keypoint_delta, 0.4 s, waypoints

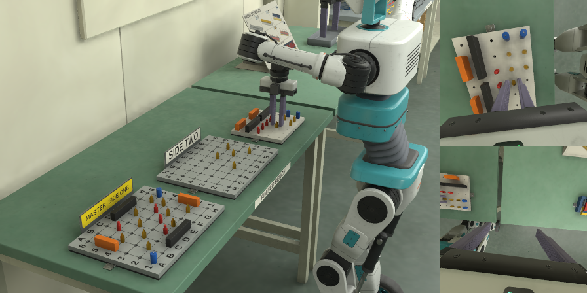R 440 578 2348, 0 100 0, 50 0 87, 128. L 207 835 2001, 0 100 0, 89 0 -45, 21. Base. Camera 856, 0 42 91, 100 1 0

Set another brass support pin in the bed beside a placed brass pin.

R500500500 L498505500483499509521499490 B499500500
